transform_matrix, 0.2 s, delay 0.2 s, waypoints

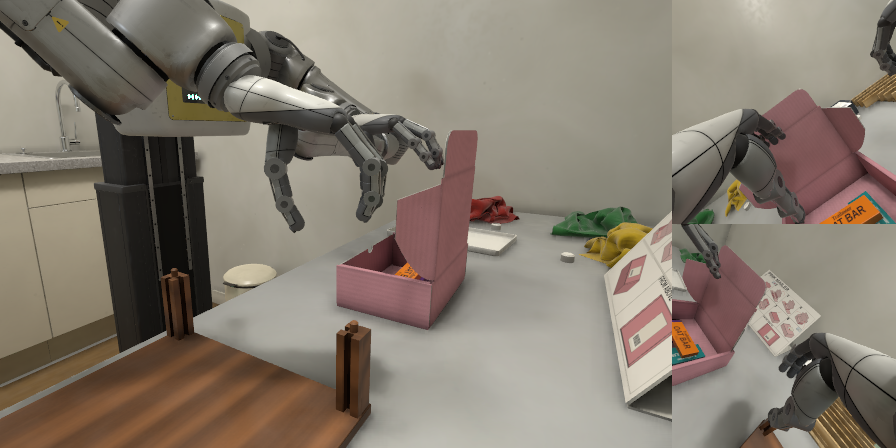R 590 -270 953, 19 8 -98, 89 41 21, 55, tips 13 15 134, 25 87 135, 7 86 135, -12 88 132. L 560 13 959, 51 -5 -86, -86 6 -51, 98, tips 9 6 134, 25 -108 136, 6 -108 135, -12 -109 132. Base. Camera 798 -604 1037, -50 83 -24, 86 52 1
right matrix: -0.421 0.887 0.189 0.590 0.907 0.412 0.084 -0.270 -0.003 0.207 -0.978 0.953; gripper: 0.055; thumb: 0.013 0.015 0.134; index: 0.025 0.087 0.135; middle: 0.007 0.086 0.135; ring: -0.012 0.088 0.132
left matrix: -0.073 -0.859 0.507 0.560 -0.997 0.058 -0.045 0.013 0.010 -0.509 -0.861 0.959; gripper: 0.098; thumb: 0.009 0.006 0.134; index: 0.025 -0.108 0.136; middle: 0.006 -0.108 0.135; ring: -0.012 -0.109 0.132
base: 0.000 0.000 0.000

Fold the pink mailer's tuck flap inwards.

right matrix: -0.423 0.887 0.187 0.590 0.906 0.414 0.087 -0.270 0.000 0.206 -0.979 0.953; gripper: 0.056; thumb: 0.012 0.015 0.134; ring: -0.012 0.087 0.132
left matrix: -0.129 -0.595 0.793 0.574 -0.992 0.078 -0.103 0.010 -0.001 -0.800 -0.600 1.009; thumb: 0.010 0.006 0.134; index: 0.025 -0.107 0.136; middle: 0.006 -0.109 0.135
base: 0.001 0.000 0.000
